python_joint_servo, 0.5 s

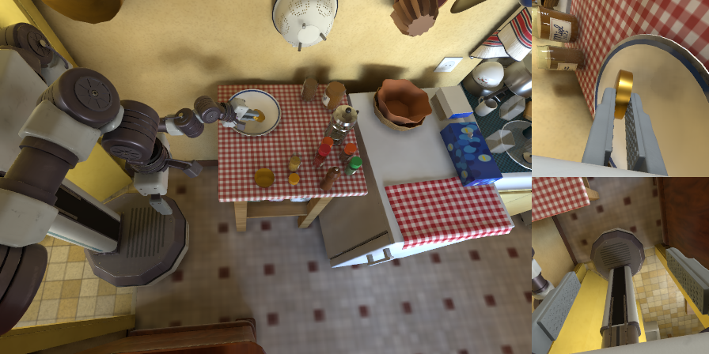R joints 135 28 -102 113 -84 40 173, 425 -138 1238, 0 0 -100, 0 -100 0, 104. L joints 18 0 -8 94 37 -55 -104, 664 272 912, 77 27 -57, -54 -19 -82, 13. Torso joints 794. Camera 583 -387 1856, 9 39 -92, 99 -7 7
right.servo_j([2.365, 0.480, -1.785, 1.967, -1.459, 0.706, 3.020])
right.gripper.move(0.104)
left.servo_j([0.309, -0.006, -0.131, 1.646, 0.642, -0.951, -1.808])
left.gripper.move(0.013)
torso.move(0.794)

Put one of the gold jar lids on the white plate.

right.servo_j([2.365, 0.480, -1.786, 1.966, -1.459, 0.706, 3.019])
left.servo_j([0.318, -0.002, -0.131, 1.632, 0.648, -0.951, -1.809])
left.gripper.move(0.009)
